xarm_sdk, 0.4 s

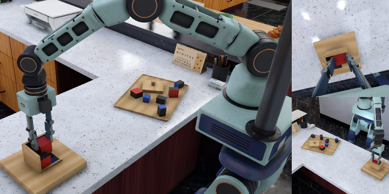R 488 435 104, -1 0 -100, 1 -100 0, 41. Base. Camera -278 881 793, 53 -67 -52, -75 -65 7
arm.set_servo_cartesian([487.6, 435.2, 103.8, -179.8, 0.6, 0.6])
arm.set_gripper_position(251)
base.move(0.0, 0.0, 0.0)

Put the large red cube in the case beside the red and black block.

arm.set_servo_cartesian([487.6, 435.1, 79.9, -179.7, 0.5, 0.5])
arm.set_gripper_position(197)
base.move(-0.2, -0.2, 0.0)
